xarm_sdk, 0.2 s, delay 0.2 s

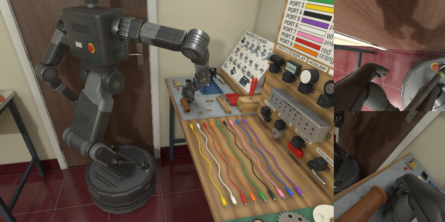R 261 -398 821, 0 0 -100, 42 91 0, 2, tips 17 34 106, 19 59 107, 7 44 66, -9 40 59, -21 40 53. L -70 257 531, -11 -55 -83, 5 -84 54, 96, tips 15 12 123, 21 -106 124, 4 -106 125, -13 -107 122, -28 -104 102. Base. Camera -740 -973 1484, 68 50 -54, 59 -81 0
right.set_servo_cartesian([261.2, -398.5, 821.0, -180.0, -0.2, 155.0])
right.set_gripper_position(19)
right.move_thumb(17.3, 33.9, 105.9)
right.move_index(18.9, 58.7, 106.8)
right.move_middle(6.7, 43.6, 66.1)
right.move_ring(-9.4, 40.4, 58.7)
right.move_little(-21.1, 39.9, 53.2)
left.set_servo_cartesian([-70.4, 257.4, 531.3, 146.7, 6.8, -0.9])
left.set_gripper_position(850)
left.move_thumb(15.1, 12.0, 123.1)
left.move_index(21.1, -105.7, 124.2)
left.move_middle(4.0, -106.2, 125.3)
left.move_ring(-12.5, -106.9, 121.5)
left.move_little(-28.1, -104.4, 102.2)
base.move(0.0, 0.0, 0.0)

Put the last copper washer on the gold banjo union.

right.set_servo_cartesian([266.8, -398.9, 835.7, -180.0, -0.2, 153.8])
right.set_gripper_position(0)
right.move_thumb(17.5, 36.6, 105.0)
right.move_index(18.8, 55.9, 106.3)
right.move_middle(6.7, 44.5, 65.1)
right.move_ring(-10.4, 41.4, 58.1)
right.move_little(-21.4, 41.6, 51.9)
left.set_servo_cartesian([-70.4, 257.5, 531.3, 146.7, 6.8, -0.9])
base.move(-0.1, 0.1, 0.0)
